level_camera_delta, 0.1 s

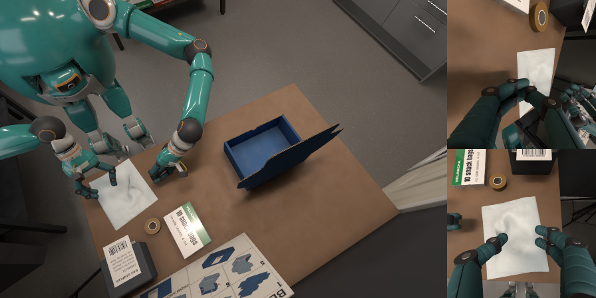R -369 718 178, 26 87 -41, -84 0 -54, 44, tips 0 -31 145, 12 30 147, -12 30 147. L -220 756 222, -57 73 -38, -60 -69 -41, 0, tips 0 -6 139, 12 4 143, -12 4 143. Base. Camera 808, 1 92 40, 100 -1 0

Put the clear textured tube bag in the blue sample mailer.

R478501488511501484499t500500500i500500500m500500500 L499500500500500500501t500513506i500490504m500490504 B500500500
